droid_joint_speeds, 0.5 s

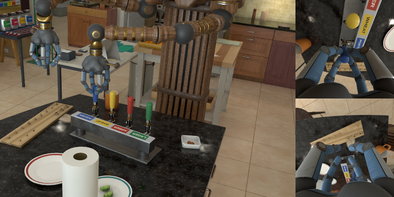R joints 54 102 -100 75 -76 84 81, 782 -472 302, 0 0 -100, -49 87 0, 42, tips 0 -31 179, 31 0 179, 1 31 178, -31 0 179. L joints -5 88 -90 52 88 -89 -71, 783 -173 227, 0 0 -100, 62 78 0, 22, tips 0 21 178, 22 0 178, 0 -21 178, -20 0 178. Torso joints 481. Base. Camera 2074 653 860, -85 -36 -40, -42 90 8

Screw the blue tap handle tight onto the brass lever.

[0.00, 0.00, 0.00, 0.00, 0.00, 0.00, 0.00, 0.79, 0.000, 0.000, 0.000, 0.000, 0.000, 0.000, 0.000, 0.000, 0.000, 0.000, 0.000, 0.000, 0.01, 0.01, -0.03, 0.01, 0.04, 0.02, -1.80, 0.96, 0.000, 0.000, 0.000, 0.000, 0.000, 0.000, 0.000, 0.000, 0.000, 0.000, 0.000, 0.000, -0.002, 0.000, 0.000, 0.000]
